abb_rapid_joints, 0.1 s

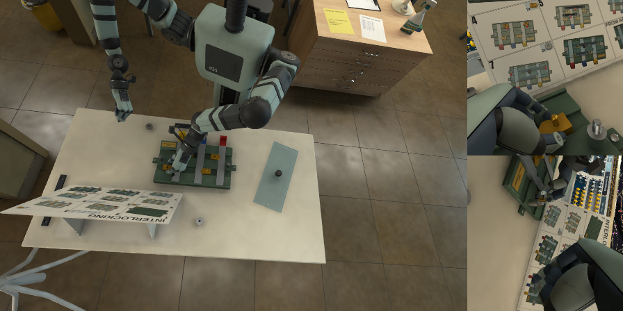R joints 159 32 -30 140 -33 17 -124, 432 -297 129, 57 -30 -76, 46 89 0, 0, tips 17 37 68, 14 41 105, 5 36 62, -8 34 56. L joints 107 -2 50 106 42 44 44, 505 -66 32, 21 -54 -81, -94 -33 -2, 11, tips 14 -23 104, 13 -55 105, 5 -38 53, -9 -36 47. Torso joints 734. Base. Camera 761 193 923, -42 -3 -91, -36 93 13
T_ROB_R: MoveAbsJ [158.8,32.2,-29.6,139.6,-33.5,17.3,-124.2], vmax, fine, tool0;
T_ROB_R: g_MoveTo 0.0;
T_ROB_R: Set_thumb [17.5,36.6,67.7];
T_ROB_R: Set_index [14.4,40.6,104.7];
T_ROB_R: Set_middle [4.9,36.4,62.3];
T_ROB_R: Set_ring [-8.4,33.6,55.8];
T_ROB_L: MoveAbsJ [107.5,-1.5,49.6,106.0,42.4,43.8,43.8], vmax, fine, tool0;
T_ROB_L: g_MoveTo 11.0;
T_ROB_L: Set_thumb [13.6,-22.5,104.4];
T_ROB_L: Set_index [12.9,-54.6,105.4];
T_ROB_L: Set_middle [5.5,-37.6,52.8];
T_ROB_L: Set_ring [-8.7,-36.1,47.1];
Set_torso [733.9];
Set_base [0.0,0.0,0.0];

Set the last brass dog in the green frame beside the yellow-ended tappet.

T_ROB_R: Set_thumb [17.4,36.7,67.7];
T_ROB_R: Set_index [14.1,40.4,105.1];
T_ROB_R: Set_middle [5.7,36.7,62.9];
T_ROB_R: Set_ring [-8.2,33.4,56.4];
T_ROB_L: MoveAbsJ [108.0,-1.4,50.1,106.4,43.0,43.5,44.2], vmax, fine, tool0;
T_ROB_L: g_MoveTo 11.9;
T_ROB_L: Set_thumb [13.8,-21.8,104.4];
T_ROB_L: Set_index [12.6,-55.3,105.3];
T_ROB_L: Set_middle [5.5,-37.7,52.7];
T_ROB_L: Set_ring [-8.7,-34.5,47.1];
